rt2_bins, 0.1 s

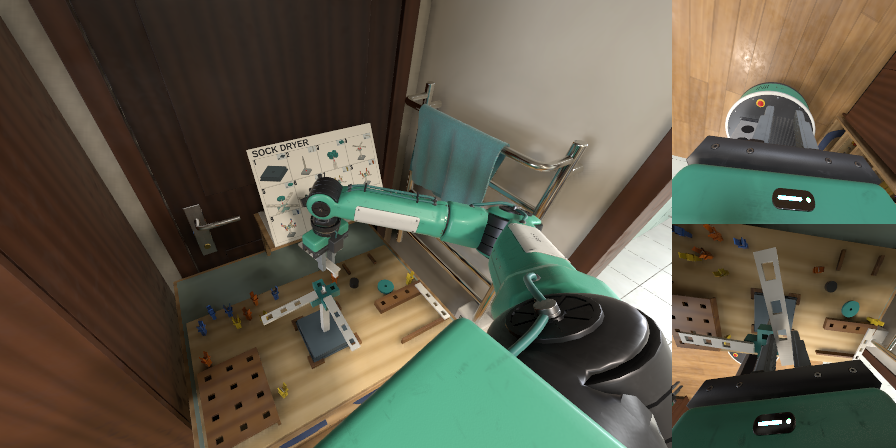R 537 -343 1071, 0 1 -100, 13 -99 -1, 21. L 5 401 704, 0 0 -100, 100 3 0, 30. Base. Head -38 42. Camera 119 -53 1658, 59 -46 -66, -61 -79 0

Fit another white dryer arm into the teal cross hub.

0 131 134 126 128 129 114 231 128 128 128 128 128 128 186 128 128 128 128 128
